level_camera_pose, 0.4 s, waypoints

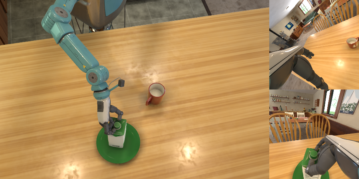R -13 1050 390, 56 80 -23, -38 0 -92, 23, tips 17 21 106, 17 73 107, 6 44 74. L 188 849 959, 0 100 0, -85 0 53, 96, tips 15 12 123, 21 -106 124, 4 -106 125. Camera 1246, 4 88 47, 100 -5 0
R497763348556580477462500408023t500500500i500500500m500500500 L547712490500600500415500553096t500500500i500500500m500500500

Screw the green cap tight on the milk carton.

R497763347558579480469499405023
